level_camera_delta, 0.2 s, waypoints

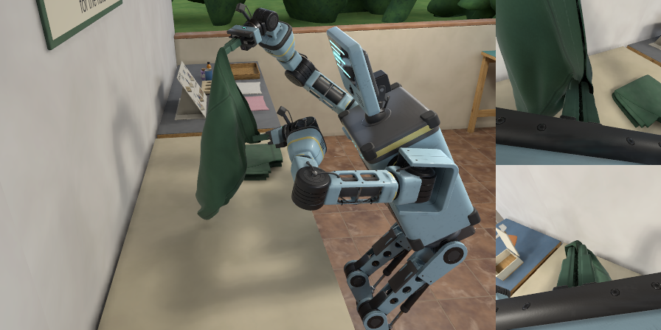R -85 315 1440, -67 35 -66, -71 0 71, 3. L 13 634 1450, -84 31 45, 51 16 84, 2. Base. Camera 1764, -1 46 89, 100 3 0

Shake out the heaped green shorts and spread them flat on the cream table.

R501505505499501501498 L497489490496500501498
